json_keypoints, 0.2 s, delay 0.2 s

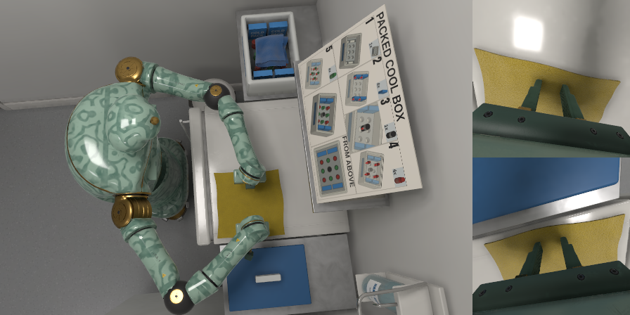R 524 -318 21, 0 -1 -100, -100 -1 0, 35. L 525 -132 21, -1 1 -100, 100 0 -1, 36. Base. Camera 470 -306 1277, 1 21 -98, 100 -5 0
{"right": {"points": [523.8, -317.0, 140.8, 551.7, -317.6, 20.9, 496.9, -318.3, 20.7]}, "left": {"points": [525.4, -132.8, 141.3, 552.4, -131.6, 21.2, 496.8, -131.8, 21.5]}, "base": [0.0, 0.0, 0.000]}

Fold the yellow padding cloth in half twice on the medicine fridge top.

{"right": {"points": [523.9, -317.4, 134.9, 551.7, -317.9, 15.0, 496.9, -318.6, 14.8]}, "left": {"points": [525.7, -133.0, 136.5, 552.6, -131.9, 16.3, 497.0, -132.1, 16.7]}}
